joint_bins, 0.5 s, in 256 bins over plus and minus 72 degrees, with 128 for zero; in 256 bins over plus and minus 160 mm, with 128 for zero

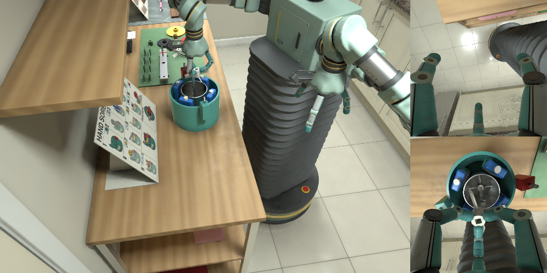R joints 97 27 -80 107 -124 126 0, 448 -92 1107, -1 -1 -100, -80 -60 1, 18, tips 0 -18 131, 15 8 131, -15 8 131. L joints 101 74 -58 133 -127 161 -92, 276 347 1188, 0 0 -100, 1 -100 0, 142, tips 0 82 147, 71 -41 147, -71 -41 147. Torso joints 419. Base. Camera 838 748 1780, -29 -59 -75, -88 47 -3

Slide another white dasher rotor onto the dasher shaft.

128 131 127 126 128 127 128 7 128 128 128 128 128 128 128 128 128 128 128 128 128 128 128 128 255 128 128 128 128 128 128 128 128 128 128 128 128 128
